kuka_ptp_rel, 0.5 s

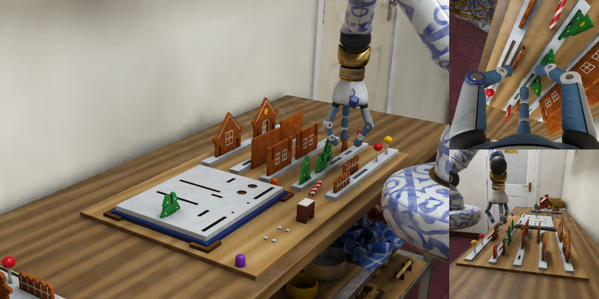R joints -8 34 -64 127 46 48 -63, 311 -247 886, 1 3 -100, 92 -40 0, 44, tips 0 -30 147, 26 15 146, -26 15 146. Torso joints 514. Camera 314 1274 1397, 18 -92 -34, -98 -20 1

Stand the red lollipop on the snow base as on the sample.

PTP_REL {A1 18.87, A2 2.46, A3 3.24, A4 -2.66, A5 1.66, A6 -0.76, A7 -15.58}
